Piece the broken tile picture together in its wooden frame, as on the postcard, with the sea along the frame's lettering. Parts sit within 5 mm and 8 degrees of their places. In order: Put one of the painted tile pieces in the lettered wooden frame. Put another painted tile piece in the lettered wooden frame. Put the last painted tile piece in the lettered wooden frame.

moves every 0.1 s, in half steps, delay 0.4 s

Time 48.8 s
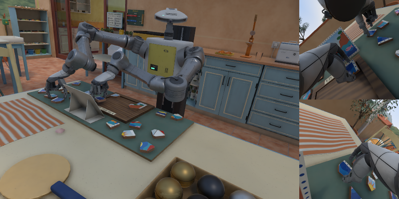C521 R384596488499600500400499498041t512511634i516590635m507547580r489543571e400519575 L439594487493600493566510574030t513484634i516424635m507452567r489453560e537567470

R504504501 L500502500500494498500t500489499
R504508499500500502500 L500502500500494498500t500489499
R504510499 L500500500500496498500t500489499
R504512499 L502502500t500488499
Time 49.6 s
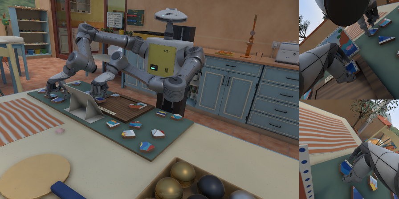C521 R385599487498600499400498498041t512511634i516590635m507547580r489543571e400521574 L439595487495600493563509577030t513484634i516424635m507452567r489453560e536567471

L500508500t500489498
R502498500 L498502501t500489499
L498500501t500488499
Lt500488499
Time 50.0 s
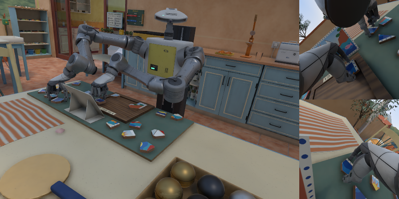C521 R385601487498600500400498498041t512511634i516590635m507547580r489543571e400522574 L439597487495600493563509577030t513484634i516424635m507452567r489453560e536569471

Lt500488499
Lt500489499
Lt500488498
Lt500488498
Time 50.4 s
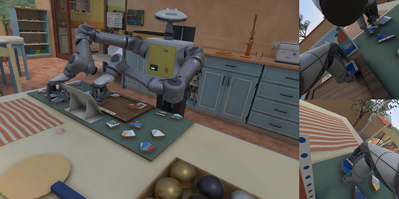C521 R385601487498600499400498498041t512511634i516590635m507547580r489543571e400522573 L439598487494600493563509577030t513484634i516424635m507452567r489453560e536569472

Rt500502500i500496500 L502500500t500494499i501505499
Rt500504500i500495500 Lt500500501i500501500
Ri500495500 Lt500501500i500499500
Ri500495500
Ri500495500 Lt500500499i500498500
Rt500502500i500495500 Li500498500
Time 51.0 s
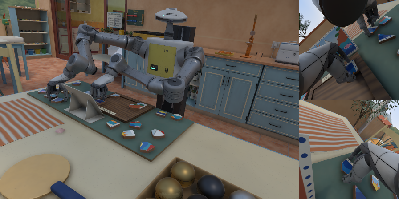C521 R385601487498600499400498498038t512513634i516587635m507547580r489543571e400522573 L439598487494600493563509577031t513485634i516424635m507452567r489453560e536569472

Ri500495500 Lt499504500i500493500m500500501
Rt500503500i501500500 Li500488500m500501506r500502505
Rt500501500i501497500 Lt500502500i500487500m500502508
Rt500505499i501495499m500500497r500500497 Lt500499500i500492500m500501508r500501506
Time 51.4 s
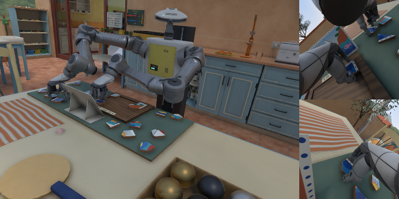C521 R385601487498600499400498498033t513515634i516582635m507547580r489543571e400522573 L439598487494600493563509577033t513487633i516423635m507452567r489453560e536569472

R502490500t500504499i500494499e506492493 L502494500i500500501m500500506r500501506
R502478500t500506499i500494499m500500496r500500497 L502486500t500498500i500503500m500499504r500501505
R504466501m500500497r500500497 L504478499i500504500
R504462501502498500500m500500497r500500497 L511474498t500498501m500500501r500501502
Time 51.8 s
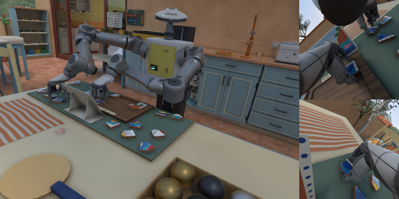C521 R385601487498600499400498498033t513515634i517581635m507547580r489543571e400522573 L439598487495600493563509577041t512489634i516410635m507453574r489455565e536569472

R501462502502492500500m500500497r500501497 L525476491t500498500m500500501
R502464500500482502500 L543478483500502498500t500498500i500503500r500501500e538488478
R502468500500472502500 L562482471502502499500t500496500i500505500m500500497r500500497e560490471
R503472503500466502500 L578484463502502499500t500501500i500499500m500500501r500499500e577494469
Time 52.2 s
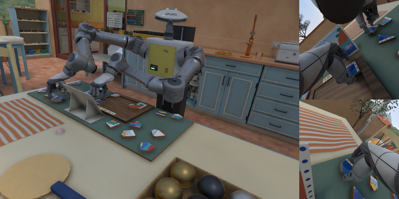C521 R385596487498600500400498498032t513515634i516579635m507547575r489543566e401518574 L439595487494600493563509577039t512488634i516413635m507453579r489456570e536568471

R514480509500464502500m500501499r500501499 L585490452502502499500t500501500m500500501r500500501e591498470
R531488517498462501500 L580494445502502499500t500501500r500500502
R557494530498462501500 L570496436503502497500
R587498543498462501500e486490544 L557498431503502497500
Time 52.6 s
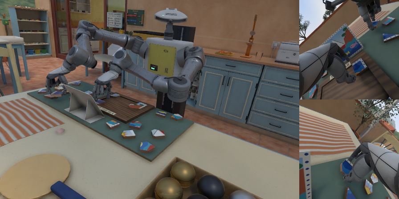C521 R385590487497600500401497483032t513515634i516579635m507547573r489544564e399515579 L449591482495600494564508577034t513485634i516417635m507453578r489457570e547566466

R612500546500462502500e490488535 L540498423502502499500
R626498539500462500500e496492516 L528500416500502498500
R631498520500462500500e504496493 L515500409500502498500
R630500497498462500500e514498466 L504502404
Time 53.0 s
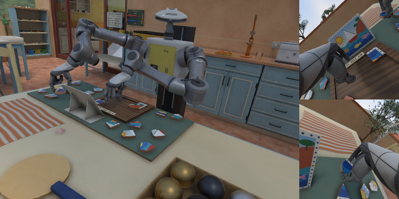C521 R393588492495600498410494458032t513515634i516579635m507548572r489545563e395512589 L464590470496600496565506576037t513486634i516413635m507453580r489457571e565565461

R626500470498462500500e521502445 L494504408502502500500
R621502446498462500500e529508427 L492508418502502500500
R607506434500462500500e534514422 L492510439500502500500
R591510435498462500500e529518435 L493512459500502500500
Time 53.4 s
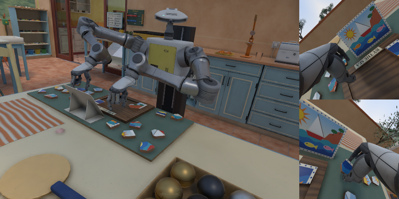C521 R418588498494600495425492435032t513516634i516579635m507548572r489545563e396511589 L469591453498600497566504575037t513486634i516413635m507453580r489457572e574562460

R568510446498464500500e521520454 L494512480
R545512463496466499500e507522477 L497512493
R525512479496474499500 L500508502
R510514492497484497500 L500506502
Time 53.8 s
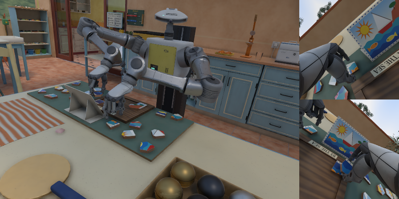C521 R442589487495600493445492417032t513516634i516579635m507548572r489545563e402512574 L467593437498600499568502574037t513486634i516413635m507453580r489457572e573561460

R502510499499492498500
R500506500
R500504502
hold
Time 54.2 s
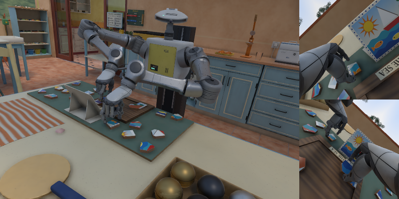C521 R450592479497600491465490407032t513516634i516579635m507548572r489545563e403516571 L467596435498600499568502573037t513486634i516413635m507453580r489457572e573562460

hold
hold
hold
hold
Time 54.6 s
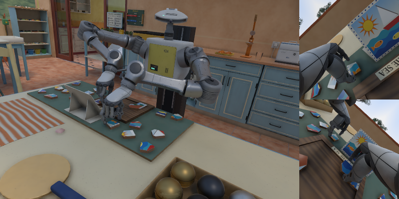C521 R451594479497600491466490406032t513516634i516579635m507548572r489545563e403517571 L467596435498600499568502573037t513486634i516413635m507453580r489457572e573562460

R497498503 L499498504
hold
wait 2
R501500502502504500500 L501502502
R502502500502508500500 L501508504500502498500
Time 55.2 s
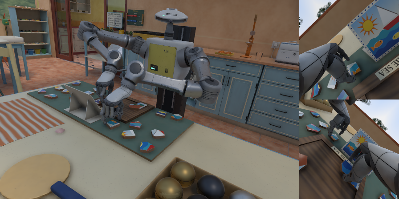C521 R450594479497600490466490406032t513516634i516579635m507548572r489545563e403517572 L467596435498600499568502573037t513486634i516413635m507453580r489457572e573563460

R502502500502506500500 L499512504
R501502502502504500500 L499512504
R501504502 L499512504
R501508502 L501512504
R501512502 L501508502
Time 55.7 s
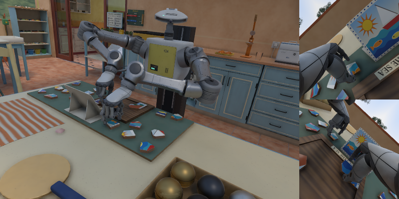C521 R450594479497600492463491408032t513516634i516579635m507548572r489545563e404517570 L467598435499600499568501573037t513486634i516413635m507453580r489457572e573563460

R500512502 L500504502
R498508501
R498504501
R496502501
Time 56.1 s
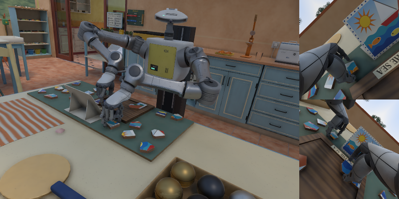C521 R450596479497600493462492408032t513516634i516579635m507548572r489545563e404518569 L467600436499600499568501573037t513486634i516413635m507453580r489457572e573565461

hold
hold
hold
Rt500503500i500497500 Lt501497500i500504500
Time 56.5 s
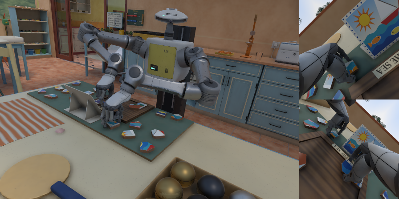C521 R450598479497600492462492408032t513516634i516579635m507548572r489545563e404520569 L467601436499600499568501573037t513486634i516413635m507453580r489457572e573565461

Rt500499500i500499500 Lt501495500i500505500
Ri500501500 Li500505500
Li500505500
Rt500499500i500501500 Lt500498500i500505500
R500498502i500502500 Lt500497500i500505500
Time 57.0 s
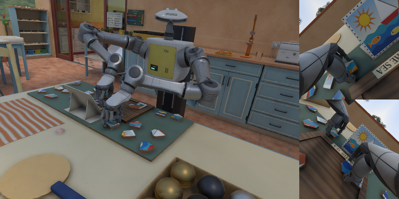C521 R450598479497600492462492408032t513515634i516580635m507548572r489545563e403520569 L467601436499600499568501573034t513484634i516415635m507453580r489457572e573565461

Rt499496500i500504500 Lt501496500i500505500
Rt500498500i500507500m500500503r500499503 Lt500501500i500501500
Rm500499505r500499505 Lt500496499i500505499m500500499r500500499
Rt500502500m500500506r500499506 Lt500491499i501510498m500500497r500500497
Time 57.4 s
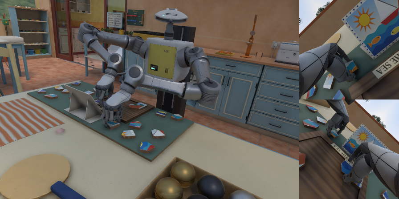C521 R450598479497600492462492408034t513514634i516581635m507548572r489545563e403520569 L466601436499600499568501573028t513481634i516421636m507453580r489457572e573565461

Rm500500505r500499504 Lt501487498i502512497m500500496
Rr500499503 Lt501488498r500500497
R501494502 L501492502t501487498i501512498m500500497r500500497
R501484502r500500501 L501480502t501487498m500500497r500500497
